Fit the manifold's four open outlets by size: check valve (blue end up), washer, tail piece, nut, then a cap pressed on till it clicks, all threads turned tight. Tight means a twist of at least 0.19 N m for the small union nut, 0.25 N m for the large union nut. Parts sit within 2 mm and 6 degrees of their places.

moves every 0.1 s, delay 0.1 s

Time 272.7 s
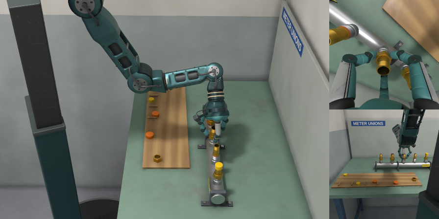C537 R550761555500600501493499600035t500472652i522513652m479512652e481709570

R500499499500455501500t500495500i506503500m493504500
R499499499500445500500t500494501i506504501m492505501
R499499499500442499500i505503501
R500500499500444499500t500502500i497499500m503499500
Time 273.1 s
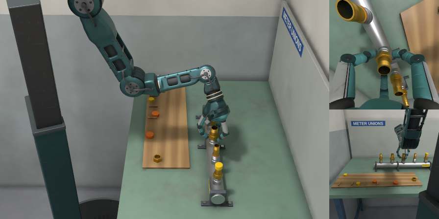C537 R550761555499600500435499576047t500467652i527516653m473516652e475712569

R500500499500459499500t500505500i495497500
R500500499500480499500t500505500m505497500
R500500500500513500500t500505500i495497500m504498500
R499501500500541501500t500505500i495497500m504498500
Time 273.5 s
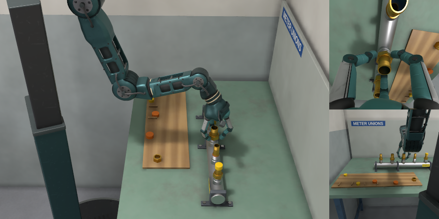C537 R550761554500600500407500538039t500471653i524514653m476514652e468714567

R500501501500556501500t500501499i498499499m501499499
R500501501499559500500t500504498i494497497m506496497
R501500500499559500500t500508497i490494495m511494495
R501499500499552500500i491495496m509495496
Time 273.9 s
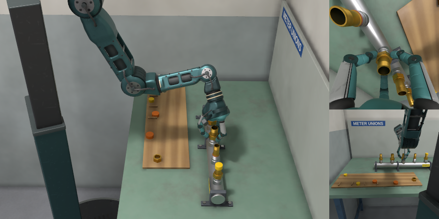C537 R550761555500600500461500592035t500473652i522513652m477513652e476712569

R501499500500518500500t500502499i497498499m503498499
R500499500500480500500t500498501i501501501m499501501
R500499500500454500500t500497500i502501500m498501500
R499500500500445500500t500496500i502501500m497502500
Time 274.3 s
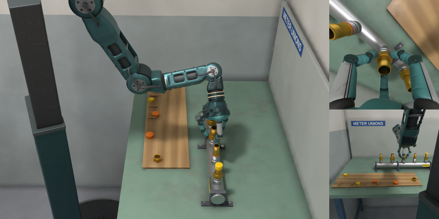C537 R550761555500600500471500596036t500473653i523513653m477513652e480710570

R499500500500442500500t500497500i503502500m497502500
R500500499500444500500t500503500i497498500m502499500
R501500499500459499500t500501500i495497500m504498500
R501500499500480499500t500499500
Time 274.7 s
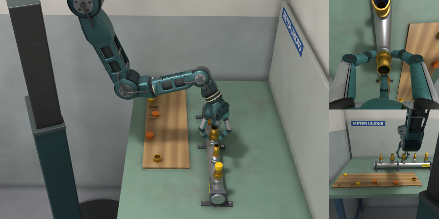C537 R550761555499600500411500546039t500472652i524514653m476514652e470714568

R500501500500512500500t500501500i498499499m501500500
R499501500500541500500t500505499i494496497m504497498
R500500501500556500500t500509497i489494495m509495496
R501500501500559500500t500511496i487492493m513493494
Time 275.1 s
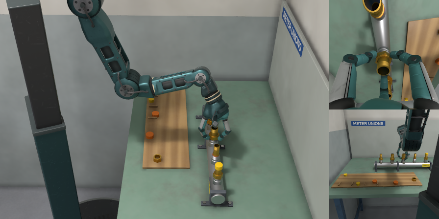C537 R549761554500600500427500568036t500472652i521512653m477513652e470714568

R501500500500559500500i487493494m512493495
R501499500499553500500t500507498i490494496m509495497
R501499500499519500500t500502499i497498499m503498499
R501499500499480501500t500499500i501500500m499500500
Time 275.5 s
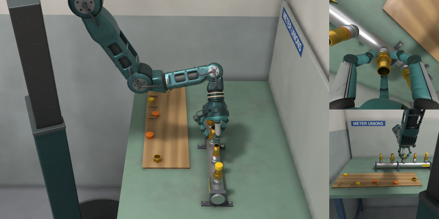C537 R550761555500600500493500600034t500473652i521512652m478513652e481709570

R500499499500455501500t500498500i501501500m498501500
R499499499500445500500t500497500i501501500m497502500
R499500499500442500500t500497500i502501500m497502500
R500500500500445500500t500502501i499499500m502499501
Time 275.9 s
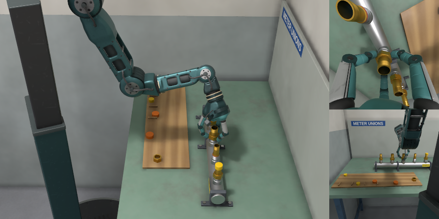C537 R550761555500600500435500576039t500471652i523514653m476514652e474712569

R501500499500459499500t500499501i499499500
R501500499500476499500m504498500
R500501500500489500500t500498500
Rt500506499i494497498m505497498
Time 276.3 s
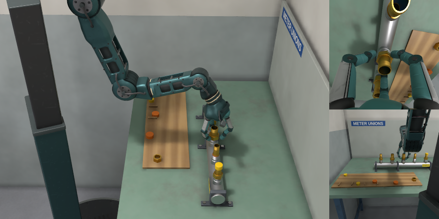C537 R550761555500600500406500534039t500469653i524514653m477513653e469714567

Rt500510497i489494496m510494496
Rt500512496i486492494m513493494
hold
hold
R500499500500524500500
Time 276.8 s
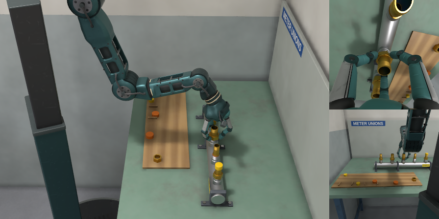C537 R550761555500600500406500533033t500475652i522512652m479512652e468714567

R500500500500547500500
R500500500500558500500t500507497
R500499500500558500500
R500499500500559500500
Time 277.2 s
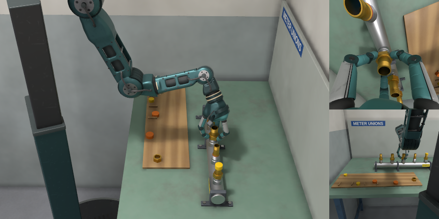C537 R550762555500600501443499582033t500475651i521512652m479512652e473713569

R500499500499552500500t500505498i491495496m509495496
R500499500499518500500t500502500i497498499m503498499
R500499500500480500500t500499500i501500500m499500500
R499499500501455500500t500499500m499501500
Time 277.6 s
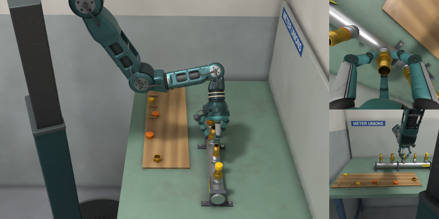C537 R550762555500600500491500600033t500475652i522513652m479512652e482708570

R499500500500445500500t500498500i501501500m498501500
R500500500500441500500t500498500i502501500m498501500
R500500500500444499500t500501500i498499499m502499499
R501500499500459499500t500506498i492495497m508495497
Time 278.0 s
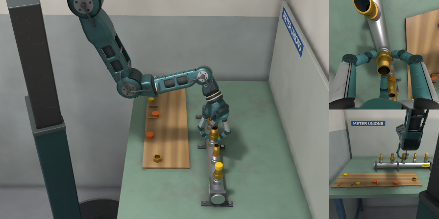C537 R550761555499600500427499569039t500471652i524514653m476514653e472713568

R500500499500480499500t500510497i487492495m512493495
R500500500500512500500t500510497i486492494m514492495
R500500500500541500500t500507498i488493495m511494496
R500500500500556500500t500506498i491495496m509495496
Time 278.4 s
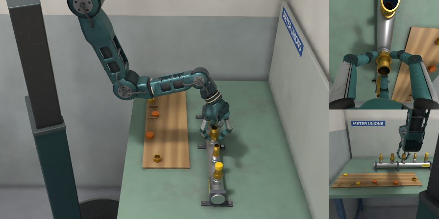C537 R550761555499600500415499552033t500474652i521512652m478513652e469714567

R501500500500559500500t500507497i491495496m510494496
R501500500499559500500t500508497i490494496m511494495
R501500500499552500500t500506498i492495497m509495497
R501499499500518500500t500502499i497498499m503498499
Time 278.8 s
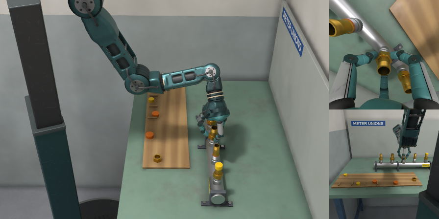C537 R550762555500600500471500596033t500474652i521512652m478513652e479710570

R500500499500480500500t500499500i501500500m499500500
R500500500500454500500t500498500m499501500
R499500500500444500500t500498500i501500500m498501500
R500500500500442500500t500497500i501501500m498501500
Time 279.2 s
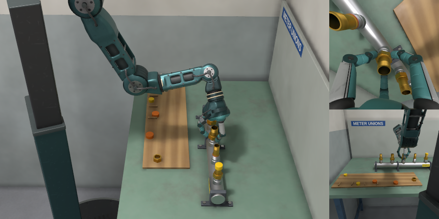C537 R550761555500600500461500592037t500473652i523513652m477513652e477711570

R500500499500445500500t500500501i499499499m502499499
R501500499500459499500t500505499i493496498m508496498
R501500499500479499500t500509498i488493496m512493496
R500500500500512500500t500509497i488493495m512493495
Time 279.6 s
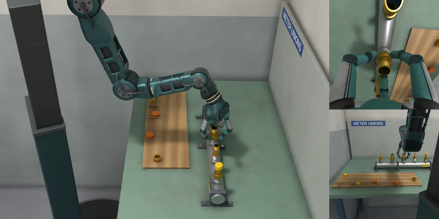C537 R550761555500600500408500539035t500473652i522513652m478513652e469714567

R500500500500541500500
R500500500500556500500
R500500500500559500500
R500500500500559500500
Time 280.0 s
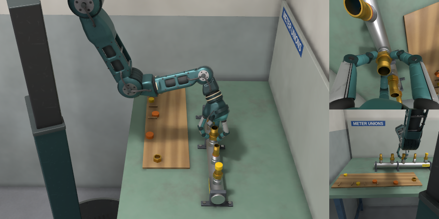C537 R550762555500600500443500582033t500474652i521512652m478512652e473713569

R500500500499552500500t500505498i492495497m508495497
R500500500499518500500t500502499i497498499m503498499
R500500500500480501500t500499500i501500500m499500500
R500500500501455500500t500498500m499501500
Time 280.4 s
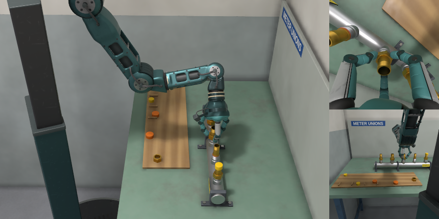C537 R550762555500600500486500599034t500474651i522513652m478513652e482709570

R500500499501445500500t500498500i502501500m498501500
R499499499500442499500t500497500i502501500m498501500
R500499500500444499500t500500501i499499500m501499500
R500500500500459499500t500505499i493496498m507496498
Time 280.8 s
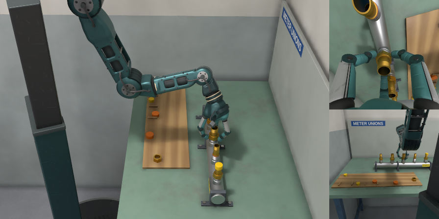C537 R549761555499600500421499561041t500470652i524514652m475514652e472713568

R501500499500479499500t500509498i488493496m512493496
R500500500500512500500t500509497i488493495m512493495
R500500500500541500500t500504498i493496497m507496497
R500500500500556500500
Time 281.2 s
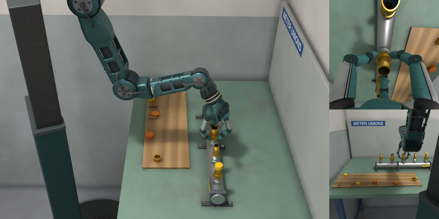C537 R550762555500600500415499552034t500474652i521512652m479512651e469714567

R500500500499559500500i493496497m507496497
R501500500499559500500t500506498i491495496m509495496
R501500500499552500500t500505498i493496497m507496497
R500499499500518500500t500501499i498499499m502499499
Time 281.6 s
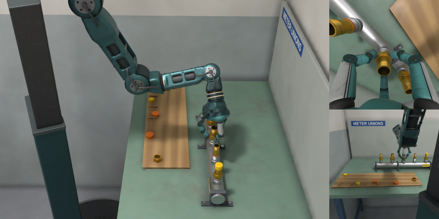C537 R550762555500600500481500598034t500474651i521512652m478512651e479710570

R500500499500480500500t500499500i501500500m499500500
R500500500500454500500t500498500m499501500
R499500500500445500500t500497501i501501500m498501500
R499499500500442500500t500497500i502501500m498501500
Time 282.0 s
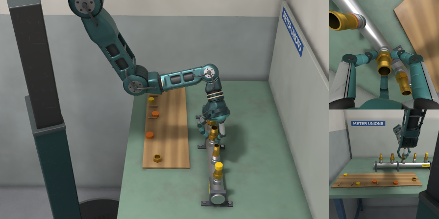C537 R550762555499600500452500588037t500472651i523513652m477513652e477711570

R500500499500444500500t500500501m499501501
R501500499500459499500t500500501i499499500m501500500
R501500499500476499500t500504499i493496498m506497498
R500500500501489500500t500508497i488493496m511494496
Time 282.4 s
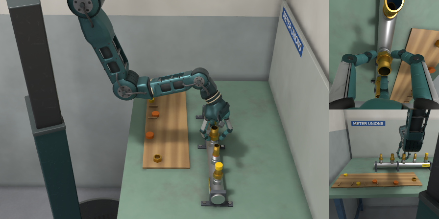C537 R550762554500600499409500542040t500471652i524514652m475514652e469714567

Rt500509497i488493495m512493495
R500500500500500500500
Rm510494496
Rt500502500i493496498m506497498
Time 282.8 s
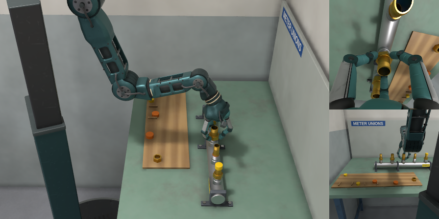C537 R550762554500600500406500533033t500475651i521512651m478513651e468714567

R500500500500504500500
R500500500500523500500t500502499
R500500501500545500500
R500500501500556500500t500503499
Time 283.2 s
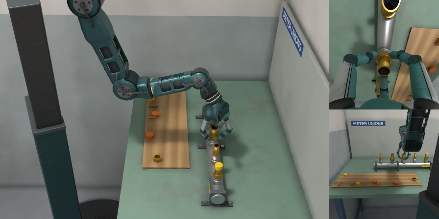C537 R550762554500600500415500552034t500474651i521512652m478513651e469714567

R501500500500559500500t500504499i493496497m507496497
R501500500500559500500t500505498i492495496m508495496
R501500500499552500500t500504498i493496497m507496497
R501500500499518500500t500501499i498499499m502499499
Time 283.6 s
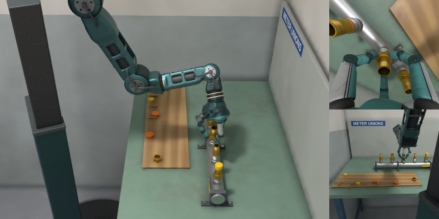C537 R550762555500600500480500598033t500474651i521512652m478513651e479710570

R500500500500480501500t500499500i501500500m499500500
R500500500501455501500t500498500i501500500m498501500
R499500500501445500500t500498500i501501500m498501500
R499500499500442499500t500497500i502501500m497501500
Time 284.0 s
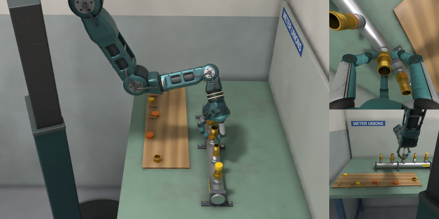C537 R550762555499600500452499588037t500472651i523513652m477513651e478711570

R500500499500444499500t500498501i499499500m500500501
R501500499500459499500t500503500i494496498m506497499
R501500500500480499500t500508499i488493496m511494497
R500500500500513500500t500509497i488493495m511494495
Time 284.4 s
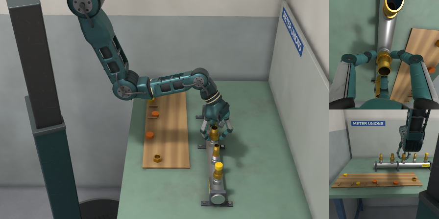C537 R550762554500600500409500542039t500471652i523513652m476514652e469714567

R500500500500541501500t500506498
R500500500500556501500t500502499i493496497m506497498
R500500500499559500500t500503499
R500500500499559500500i491495496m507496497
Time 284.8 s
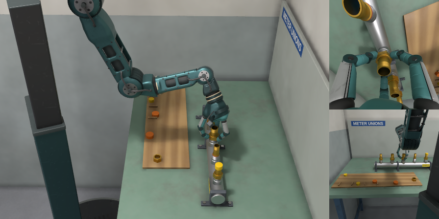C537 R550762555499600501443499582034t500474651i521512652m478513651e473713569

R501500500499552500500i493496497m506496497
R501499500500518500500t500501499i498499499m502499499
R500499500500480500500t500499500i501500500m499500500
R500500499500454500500t500498500i501501500m498501500
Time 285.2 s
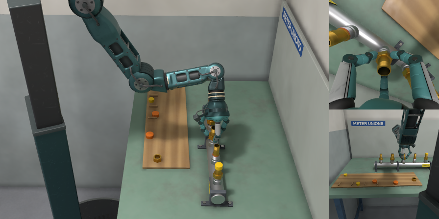C537 R550762555500600500486500599035t500473651i522513652m478513651e482708570

R499500499500444500500t500498500i501501500m498501500
R499500500500442500500t500497500i502501500m497501500
R500500500500445499500t500500501m498501501
R501500499501459499500t500499501i499499500m501500500
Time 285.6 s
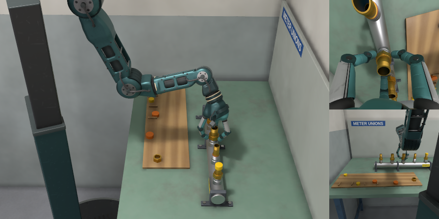C537 R549762555499600500421500561041t500470651i525514652m475514652e472713569

R501500499500479499500t500503499i494496498m506497498
R500500500500512500500t500507498i489493496m511494496
R499501501500541500500t500500501i501501501m498501501
R500500501500556500500t500497501i502501501m498501501
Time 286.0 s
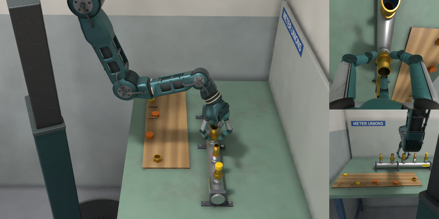C537 R550762554500600500415500552035t500473651i521512651m477513651e469714567

R501500501500559500500t500501500i497498499m503498499
R501500500500559500500t500507498i490494496m509495497
R501499499499552500500t500507498i491495496
R501499499499518501500t500501499i497499499m502499499
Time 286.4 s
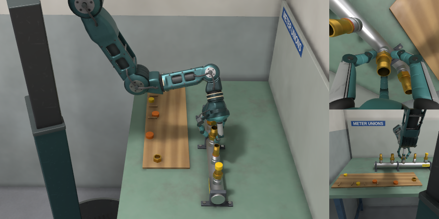C537 R550762555500600501471499596038t500471652i523513652m477513652e478710570

R501499500499480501500t500498500i501501500m498501500
R500499500500455500500t500496500i502501500m497502500
R498500499501446500500t500496501i502501500m496502501
R498500499500442500500i503502500
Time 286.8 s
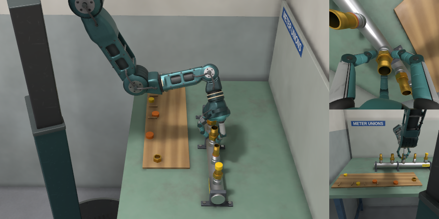C537 R550762555500600500452500588042t500469652i525514652m475514652e477711570

R500500499500444500500t500502501i498499501m501499501
R501500499500459499500t500505500i496498500m503498500
R501500499500480499500t500505500m504498500
R499501500500513500500t500505500i499500500m504498500
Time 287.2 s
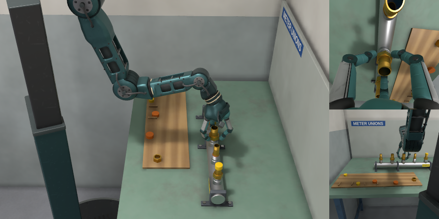C537 R550762554500600500408500539039t500472653i524514653m475514652e469714567

R499500500500541501500t500505500m499500500
R500500501500556500500t500502499i497498499m503499499
R500501501499559500500t500506497i492495497m508496497
R500501501499559500500t500509496i487493495m513493495
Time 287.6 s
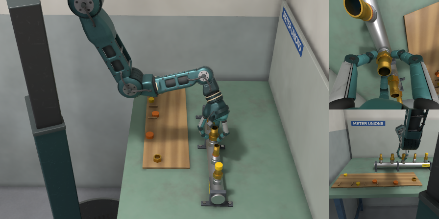C537 R550762554500600501443500582038t500473653i523514653m476514652e473713569

R500500500499552500500t500508497i490494496m510495496
R500499500500518500500t500502499i497499499m502499499
R500499500500480501500t500499500i502501500m499501500
R500500500500455501500t500498500i502501500m498501500
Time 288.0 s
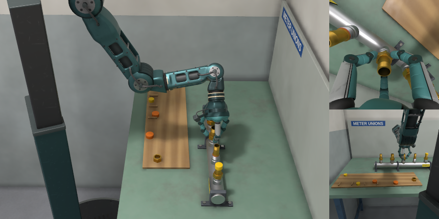C537 R550762555500600500486500599036t500474652i523513652m477513652e482709570

R499500500500445500500t500497500i503502500m497502500
R499500500501442500500t500495500i504502500m495503500
R500499499500444499500t500503500i498499500m502499500
R501500499500459499500t500500501i496498500
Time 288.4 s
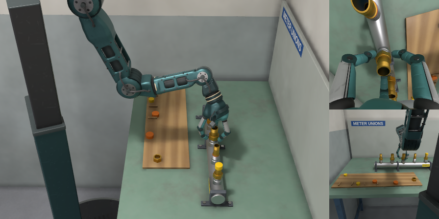C537 R549762555499600500427499569043t500470652i526515652m474515652e472713568

R500500499500476499500t500499500
R500500500500490500500i496498500m504498500
R500500500500497500500i501500500m504498500
Rt500505499i496498498m503498499
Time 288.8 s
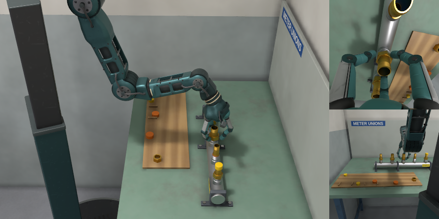C537 R550762554500600500406500534039t500470652i523513653m477513652e468714567

Rt500509498i491495496m508496496
Rt500511496i487492494m511493494
Rt500508497
R500500500500512500500
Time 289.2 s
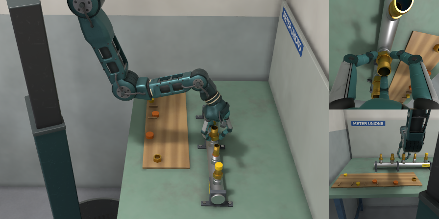C537 R550762555500600500406500533033t500475651i522513652m479512652e468714567

R500500500500534500500
R500500500500552500500
R500500500500558500500
R500500500500559500500
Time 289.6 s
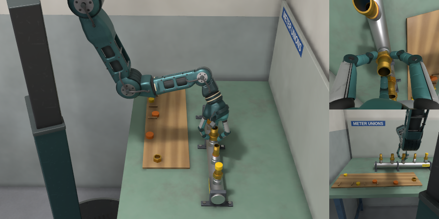C537 R550762555500600500435500576033t500475651i522512652m479512651e472713568

R500499500499559500500
R500499500499537500500t500503499i494497498m505497498
R500499500500498500500t500501500i500500501m501500500
R500499500501465500500t500499500i501500500m499500500
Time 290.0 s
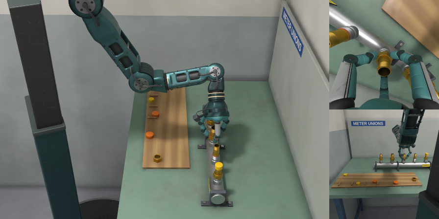C537 R550762555500600500491500600034t500474651i522513652m478512652e482708570

R499500500500448500500t500498500i501501500m498501500
R499500500500443500500t500497500i502501499m498501500
R500500499500442500500t500497500m498501500
R501500499500451499500t500499501i496498501
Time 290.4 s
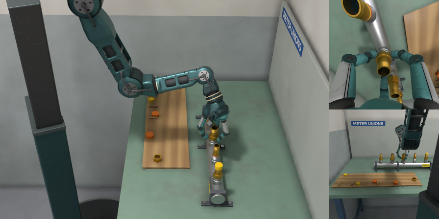C537 R550762555499600500427499569040t500471652i524514652m475514652e473713569

R501500500500467499500t500502500i496498499m503498499
R500500500500495499500t500506498i492495497m508495497
R499500500500528500500t500509497i489493495m512493496
R500500501500550500500i489494495m511494496
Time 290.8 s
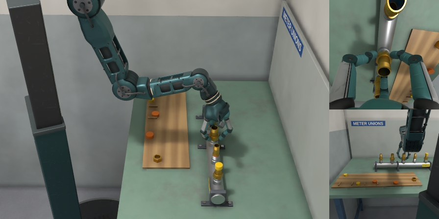C537 R550762554500600500408500540036t500473652i522513652m477513651e469714567

R501500501500558500500
R501500500500559500500
R501500500500559500500
R501499500499538501500t500503499i495497498m505497498
